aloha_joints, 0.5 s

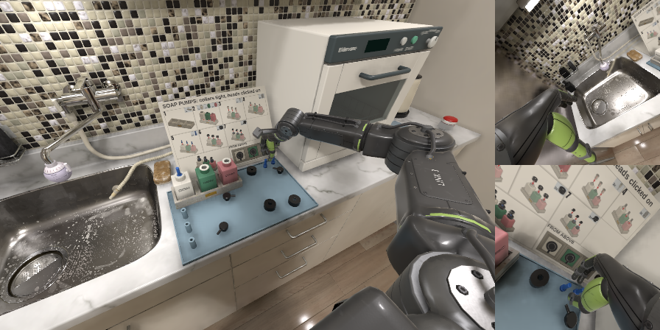R joints 84 61 -93 82 66 -50 40, 595 -396 922, 0 1 -100, 99 -14 0, 24, tips 15 27 124, 24 66 125, 7 66 125, -10 40 66, -21 40 59. L joints 11 107 31 102 106 -91 20, 364 421 1269, 0 0 -100, -100 0 0, 96, tips 15 12 123, 21 -106 124, 4 -106 125, -13 -107 122, -28 -104 102. Torso joints 424. Base. Head -28 41. Camera 97 -39 1401, 66 -35 -66, -47 -88 0
[0.187, 1.874, 0.546, 1.773, 1.850, -1.581, 0.351, 1.00, 0.015, 0.012, 0.123, 0.021, -0.106, 0.124, 0.004, -0.106, 0.125, -0.013, -0.107, 0.122, -0.028, -0.104, 0.102, 1.466, 1.058, -1.627, 1.432, 1.147, -0.878, 0.691, 0.25, 0.015, 0.027, 0.124, 0.024, 0.066, 0.125, 0.007, 0.066, 0.125, -0.010, 0.040, 0.066, -0.021, 0.040, 0.059, 0.424, 0.000, 0.000, 0.000, -0.489, 0.717]

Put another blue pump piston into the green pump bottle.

[0.186, 1.875, 0.546, 1.773, 1.851, -1.580, 0.351, 1.00, 0.015, 0.012, 0.123, 0.021, -0.106, 0.124, 0.004, -0.106, 0.125, -0.013, -0.107, 0.122, -0.028, -0.104, 0.102, 1.435, 1.039, -1.629, 1.415, 1.123, -0.850, 0.712, 0.17, 0.015, 0.031, 0.124, 0.024, 0.061, 0.125, 0.007, 0.061, 0.125, -0.010, 0.040, 0.066, -0.021, 0.040, 0.060, 0.424, 0.000, 0.000, 0.000, -0.489, 0.717]
